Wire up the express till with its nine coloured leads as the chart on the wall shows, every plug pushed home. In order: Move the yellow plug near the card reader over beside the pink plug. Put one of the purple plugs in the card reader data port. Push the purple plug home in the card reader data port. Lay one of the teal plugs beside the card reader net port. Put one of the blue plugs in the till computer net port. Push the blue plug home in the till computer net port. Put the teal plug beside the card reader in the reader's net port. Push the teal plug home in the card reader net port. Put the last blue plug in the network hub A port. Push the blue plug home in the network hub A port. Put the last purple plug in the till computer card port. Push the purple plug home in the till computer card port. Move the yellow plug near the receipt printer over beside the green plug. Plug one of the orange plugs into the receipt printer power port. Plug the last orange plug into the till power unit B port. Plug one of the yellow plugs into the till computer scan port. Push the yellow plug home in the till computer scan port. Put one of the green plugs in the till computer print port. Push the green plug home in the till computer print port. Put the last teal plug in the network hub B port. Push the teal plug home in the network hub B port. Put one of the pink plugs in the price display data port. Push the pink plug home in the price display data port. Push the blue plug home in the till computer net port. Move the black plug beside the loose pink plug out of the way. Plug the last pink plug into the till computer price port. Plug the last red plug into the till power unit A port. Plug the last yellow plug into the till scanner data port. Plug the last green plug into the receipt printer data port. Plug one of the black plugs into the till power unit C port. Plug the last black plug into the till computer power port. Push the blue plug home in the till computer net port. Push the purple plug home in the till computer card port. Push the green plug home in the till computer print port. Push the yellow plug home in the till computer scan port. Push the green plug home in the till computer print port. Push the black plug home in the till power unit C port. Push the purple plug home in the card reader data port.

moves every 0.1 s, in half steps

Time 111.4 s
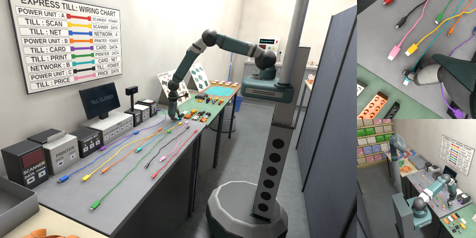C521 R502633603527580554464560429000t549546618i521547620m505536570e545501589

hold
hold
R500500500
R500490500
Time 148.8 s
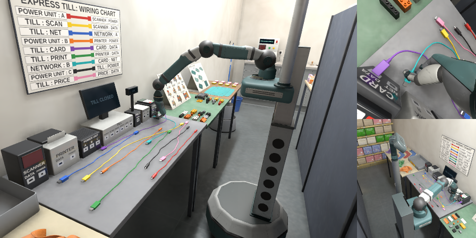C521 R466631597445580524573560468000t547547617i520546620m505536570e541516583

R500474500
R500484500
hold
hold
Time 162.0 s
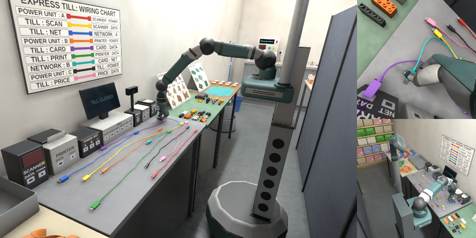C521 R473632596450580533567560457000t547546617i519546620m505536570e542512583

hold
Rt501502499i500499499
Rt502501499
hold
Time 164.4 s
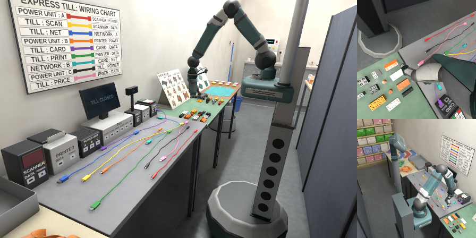C521 R532594610509580560488560421000t564551609i519543618m505536570e573461590

R596460528500558500500
R596460528500558500500
R596460530500556498500
R594460528500556498500
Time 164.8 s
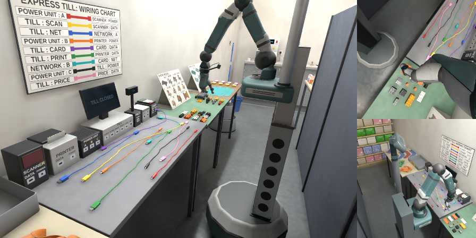C521 R554586616533580550456560433000t564551609i519543618m505536570e589451592

R589460527500554498500
R585460526500550498500
R578464524500546498500
R561470520500536500500
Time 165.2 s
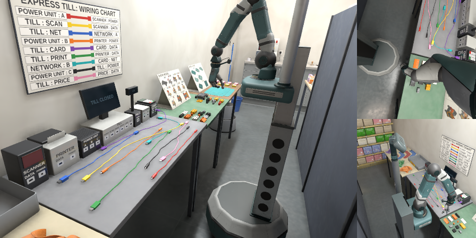C521 R573577620550580534434560455000t564551609i519543618m505536570e604445590

R543478514500524500500
R522488507500512498500
hold
hold
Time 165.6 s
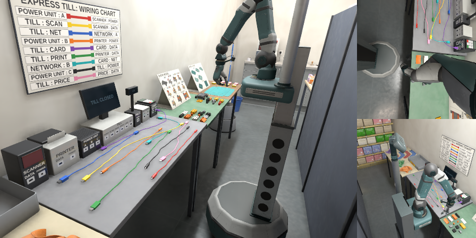C521 R579574622553580528430560462000t564551609i519543618m505536570e610444588

R498500500500500500500
B499500500
B491500500
B479500500
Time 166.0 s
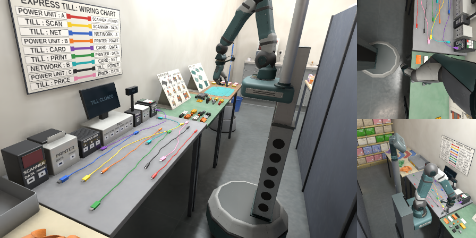C521 R580575622554580528430560462000t564551609i519543618m505536570e611444588

B472500500
B476500500
hold
B499500504
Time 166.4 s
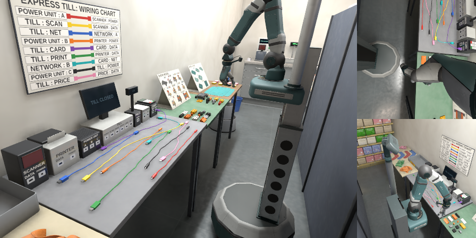C521 R589574617553580528429560463000t564550609i519543618m505536570e619444584

B502500510
B501500518
B500500525
B500500531
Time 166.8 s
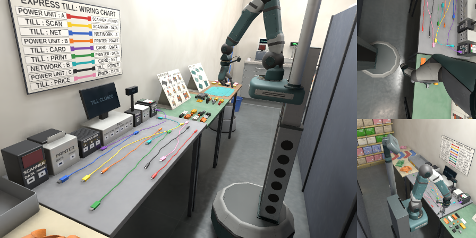C521 R586574615552580531431560459000t564550609i519543618m505536570e618444583

B500500537
B500500543
R500500498 B500500549
R500500498 B500500554
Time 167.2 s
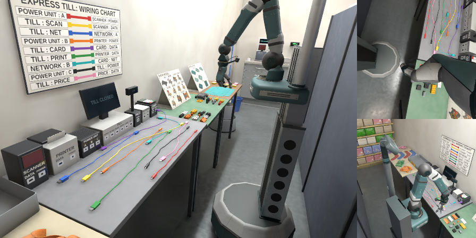C521 R581574608548580536436560452000t564550609i519543618m505536570e616444579

B500500559
B500500563
B500500568
B500500572
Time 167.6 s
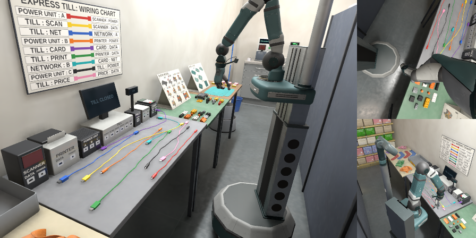C521 R573575593540580545447560440000t564550609i519543618m505536570e614444573

B500500575
B500500578
B500500581
B500500583
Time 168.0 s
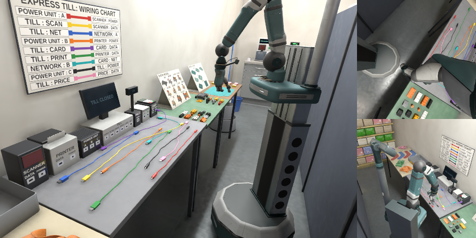C521 R569575577530580552461560431000t564550609i519543618m505536570e613444565

B500500584
B500500586
B500500586
B500500586
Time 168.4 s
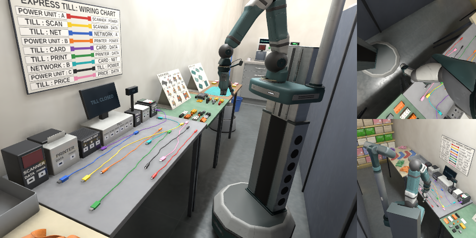C521 R569575554514580559482560422000t564550609i519543618m505536570e614444556

B500500585
B500500585
B500500582
B500500580
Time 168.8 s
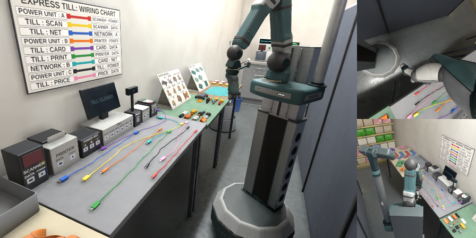C521 R573575537501580560499560420000t564550609i519543618m505536570e617444547

B500500578
B500500575
B500500570
B500500566
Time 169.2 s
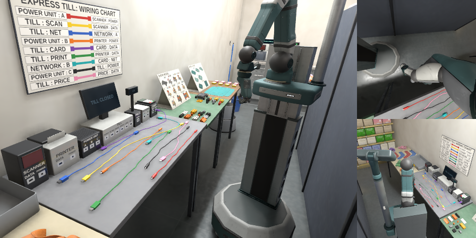C521 R582575521487580559518560422000t564550609i519543618m505536570e622444541

B500500562
B500500557
B500500551
B500500546
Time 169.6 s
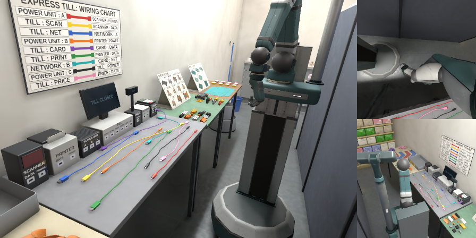C521 R591575510477580556531560427000t564550609i519543618m505536570e627444537

B500500540
B500500534
B500500528
B500500522
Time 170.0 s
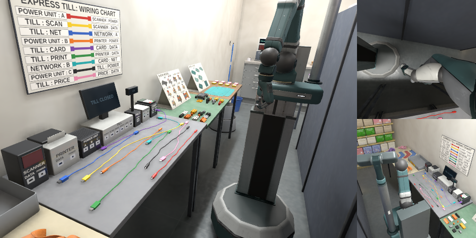C521 R598575503470580552540560431000t564550609i519543618m505536570e630444535

B500500515
R499500502 B500500508
B502500500
B508500490
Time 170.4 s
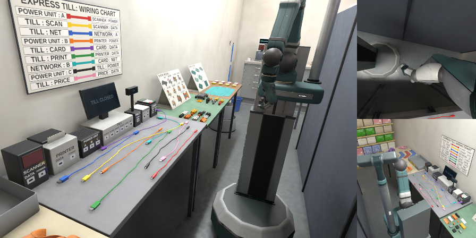C521 R600575502468580551542560432000t564550609i519543618m505536570e631444534

R500500498 B517500477
B527499464
B536499452
R496500499 B544498443
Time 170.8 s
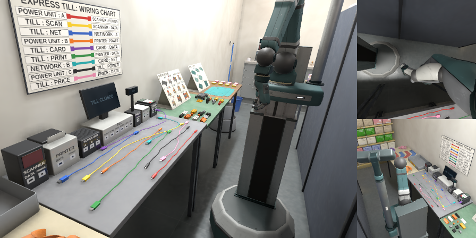C521 R590574497473580554535560428000t564550609i519543618m505536570e624444526

B550497435
B554497428
B557496425
B559496423
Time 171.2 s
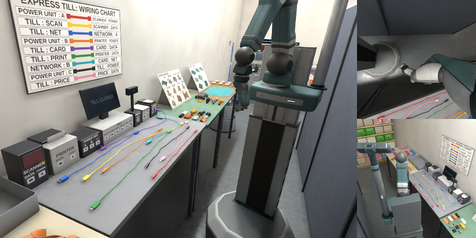C521 R569574491483580558522560423000t564550609i519543618m505536570e606444512

B560496424
B558496426
B554496429
R500500502 B549497436
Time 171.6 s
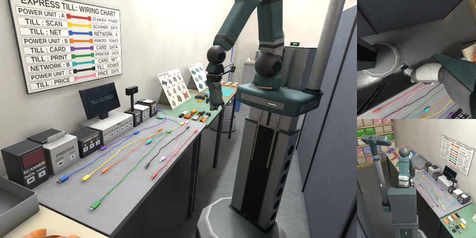C521 R540575488499580560502560420000t564550609i519543618m505536570e583444501

B543497446
B535498455
B526499467
B517499480
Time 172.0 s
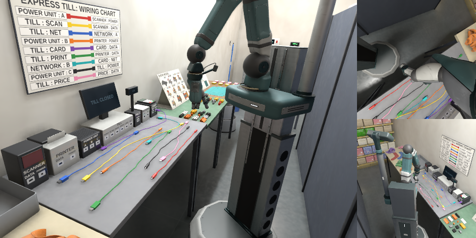C521 R523575490508580560491560421000t564550609i519543618m505536570e568444496

R504498501 B508499490
hold
R502500500
hold
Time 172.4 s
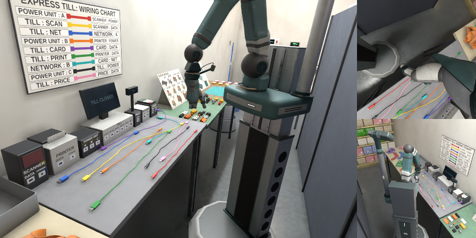C521 R522574490508580560490560421000t564550609i519543618m505536570e566444496

hold
R480510509500502500500 B500500500
R460520520500504500500
R436534533500508500500
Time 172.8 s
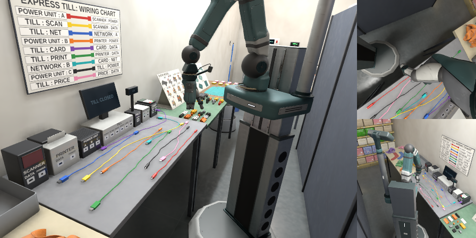C521 R517577492509580560488560421000t564550609i519543618m505536570e561445496

R418544541500510500500
R408548546500510500500
R406550546500510502500
R406552546500510502500
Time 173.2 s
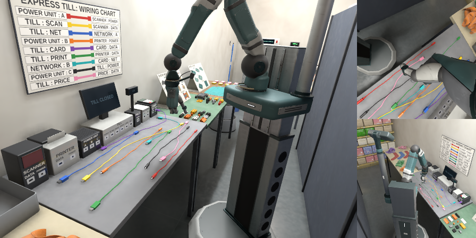C521 R499587502514580559483560422000t564550609i519543618m505536570e542454498

R404552547500510502500
R405552549500510502500
R407550548500512502500
R406550546500512502500
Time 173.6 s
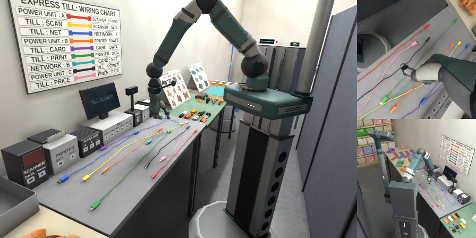C521 R479598512519580557476560424000t564550609i519543618m505536570e525467503

R404552547500510502500
R404552547500510502500
R406550546500510502500
R408544544500510502500
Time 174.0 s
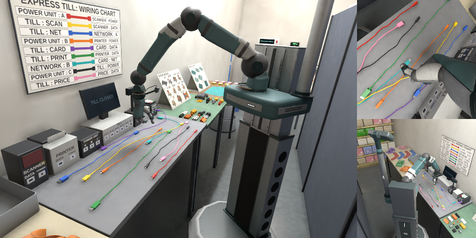C521 R459609522524580555470560426000t564550609i519543618m505536570e512485509

R412540543500508502500
R415536540500508502500
R419532539500506502500
R434524531500504502500
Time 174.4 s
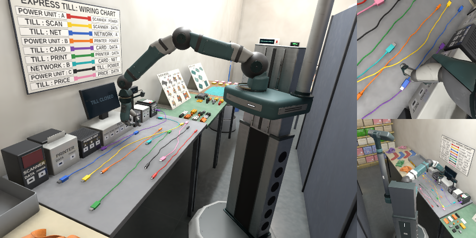C521 R443616530527580554466560428000t564550609i519543618m505536570e504506514

R451516520500504502500
R474508511
hold
hold
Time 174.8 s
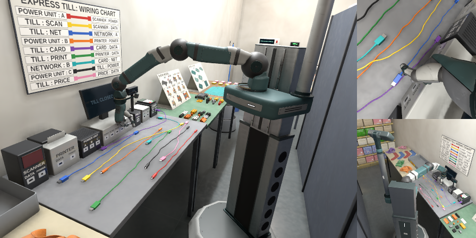C521 R435619534528580554464560429000t564550609i519543618m505536570e503515516

Rt492505502i501502502m501501500
Rt489506502
Ri501502501
Rm500501501
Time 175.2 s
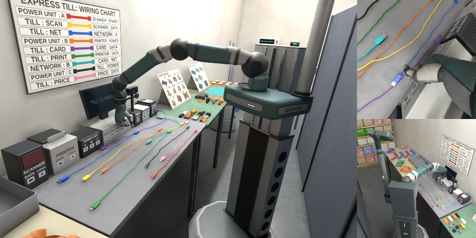C521 R435619534527580554464560429000t554555612i520545620m506537570e503515516

hold
Rm499500501
Rm499499501
Rm499498500
hold
Rm500498498
Rm501500498
Rm502501498
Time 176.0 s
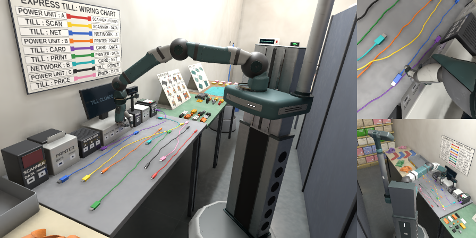C521 R435619534527580554464560429000t553556611i521545619m505535570e503515515

R502498500500500500500m502503499
R519492493500498500500m501503501
R539486484500494502500m500503502
R561480472500490502500m499500502
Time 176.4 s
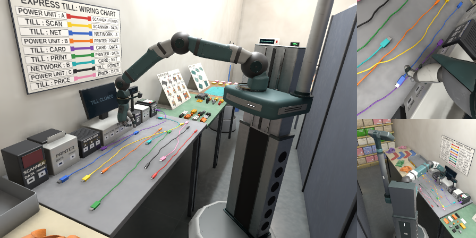C521 R441618532525580555466560428000t553556611i521545619m507539570e504508515

R570476468500486500500m499499501
R563478472500484498500m499498500
R549484480500482498500
R528490489500476498500
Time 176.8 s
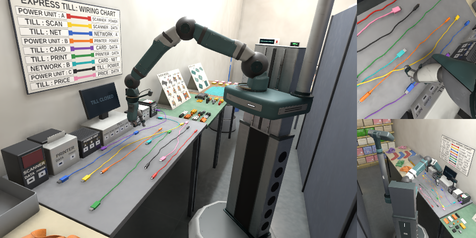C521 R452613527517580558476560424000t553556611i521545619m505537570e509492512

R511496495500470500500
R494504501500470500500
R478512510500472498500
R459520518500476498500
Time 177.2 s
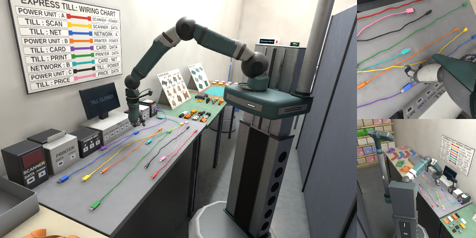C521 R449615528505580560493560420000t553556611i521545619m505537570e508493511

R448524523500480500500
R450522521500484500500
R461518516500486500500
R478510510
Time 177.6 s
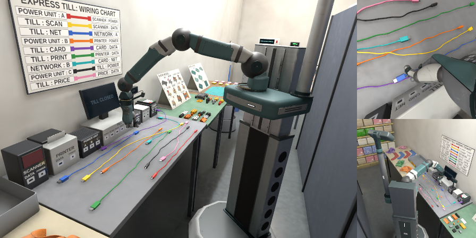C521 R440619532498580560502560420000t553556611i521545619m505537570e505504513

R493504504500498502500
R500500500
hold
Rt494496504i500508505
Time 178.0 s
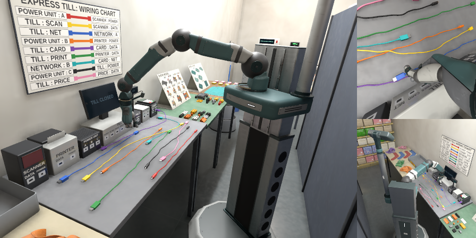C521 R439619532498580560502560420000t553556611i521545620m505537570e504505513

Rt501497502
Rt502497501i500507505
Ri500503502
hold
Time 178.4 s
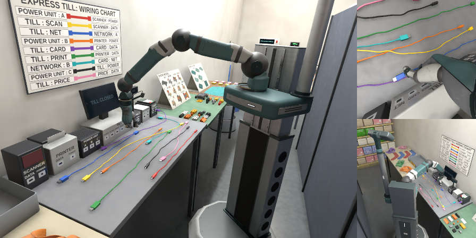C521 R439619532498580560502560420000t553553613i521554625m505537570e504505513

hold
hold
hold
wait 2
R500520500
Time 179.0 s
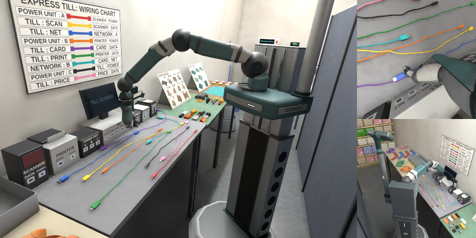C521 R439620532498580560502560420000t554553613i521554625m505537570e504505513

R501538498
R501542498
R500536498
R500528500
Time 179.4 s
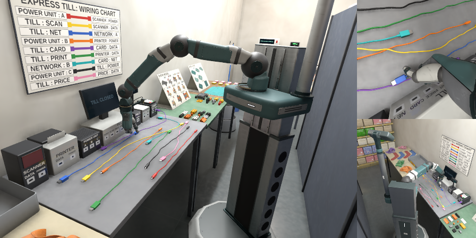C521 R439628532498580560502560420000t554553613i521554625m505537570e503511513

R504522499
R510512498
R519504495
R527500491
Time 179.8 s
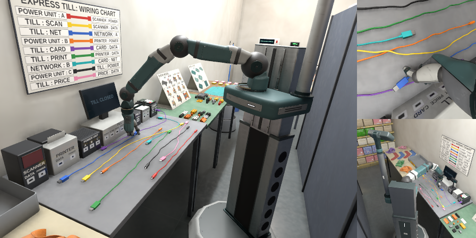C521 R442630531498580560502560420000t554553613i521554625m505537570e503511513

R527500491
R523498494500500498500
R517492496
R510478498
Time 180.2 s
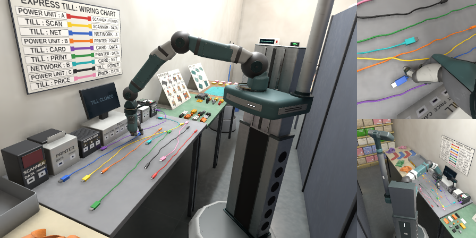C521 R447629530498580560502560420000t554553613i521554625m505537570e504507513

R504464499
R500456500
R500460500
R500476500
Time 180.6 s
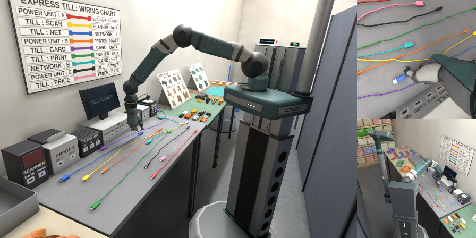C521 R447622530498580560502560420000t554553613i521554625m505537570e506500512

hold
hold
R500500500
R502496500
R511486495500506500500
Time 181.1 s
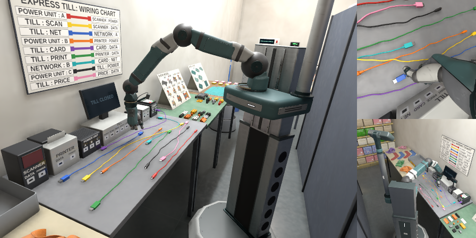C521 R447621530498580560502560420000t554553613i521554625m505537570e506499512

R522474488500514500500
R527468485500520500500
R525470485500526500500
R514480490500530500500
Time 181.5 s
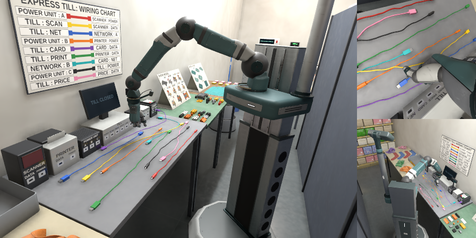C521 R452614527506580560491560421000t554553613i521554625m505537570e509492511

R503490495500534498500
R488502501500534498500
R475510508500532500500
R462518514500526500500
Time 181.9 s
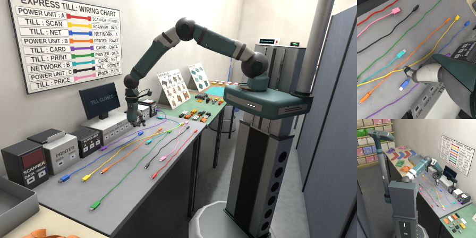C521 R451614527521580556472560425000t554553613i521554625m505537570e508494512

R453522518500522500500
R455522517500518500500
R465518515500514502500
R480510509
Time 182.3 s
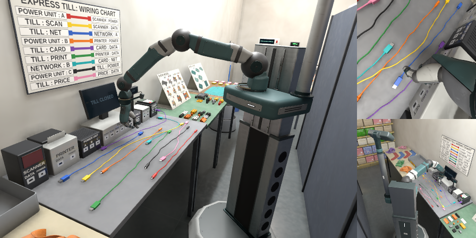C521 R442619530529580553462560430000t554553613i521554625m505537570e504506514

hold
hold
R500500498500500500500
hold
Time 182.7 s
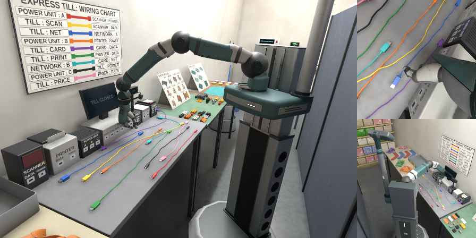C521 R441619530530580552461560430000t554553613i521554625m505537570e504507514

hold
Rt497503499i500493496
Rt499504498
Ri500493495
hold
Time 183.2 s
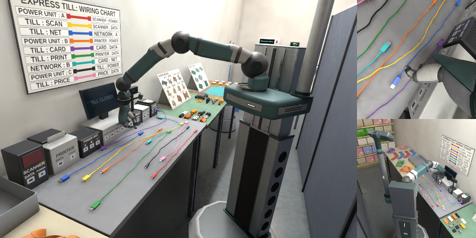C521 R441619530529580553461560430000t552556612i521548622m505537570e504507514

hold
hold
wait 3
R509512510500498500500
R518524522500494500500
